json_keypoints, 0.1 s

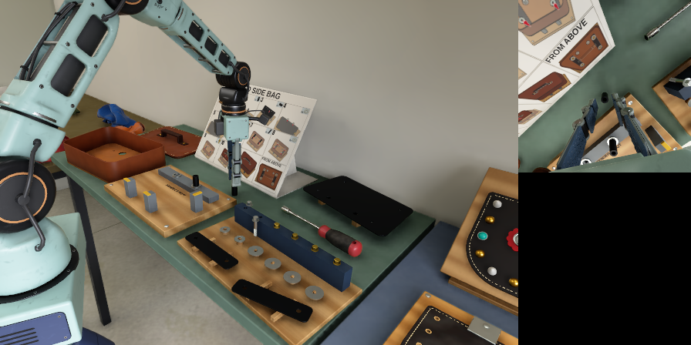R 485 293 61, 0 0 -100, -12 -99 0, 34. Base. Camera 194 -549 477, 36 83 -41, 92 -39 2
{"arm": {"points": [484.6, 293.0, 181.3, 487.8, 320.0, 61.4, 481.2, 266.4, 61.3]}, "base": [0.0, 0.0, 0.000]}

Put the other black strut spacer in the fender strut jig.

{"arm": {"points": [484.6, 293.0, 169.3, 487.8, 320.0, 49.4, 481.2, 266.3, 49.3]}}
